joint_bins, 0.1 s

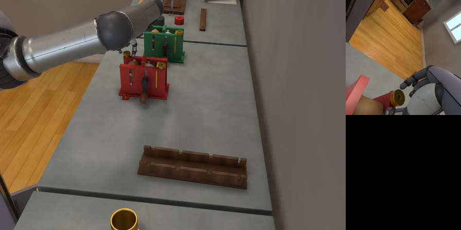R joints 113 31 63 86 -31 -71 -85, 459 -14 935, 0 0 -100, -53 85 0, 25, tips 12 14 104, 13 65 105, 6 38 59, -8 34 53. Torso joints 704. Base. Camera 33 -970 1515, 43 64 -64, 85 -53 4

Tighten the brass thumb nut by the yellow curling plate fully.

128 128 128 128 128 128 128 75 128 128 128 128 128 128 128 128 128 128 128 128 128 128 128 128
